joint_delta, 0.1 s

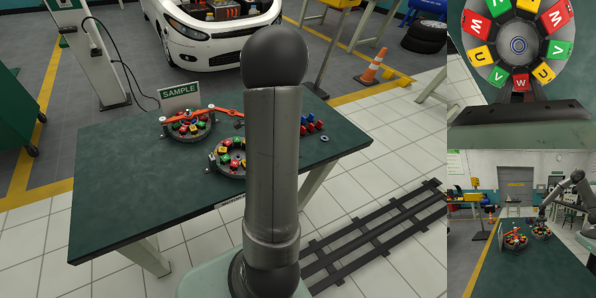R joints 15 27 -17 115 12 40 61, 441 -221 56, 0 0 -100, 98 -17 0, 39. Torso joints 502. Camera 4 119 670, 60 -26 -75, -40 -91 0

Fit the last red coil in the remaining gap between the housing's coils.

R500501500500501499499505
